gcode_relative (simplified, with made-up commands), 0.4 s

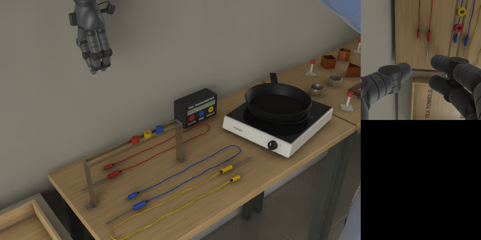R 917 88 1257, 0 0 -100, -96 29 0, 23, tips 0 -24 177, 15 22 178, -15 22 178. Base. Camera 127 800 1727, 48 -69 -54, -83 -56 -1

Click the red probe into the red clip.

G91 G1 X0.0 Y0.1 Z-16.8
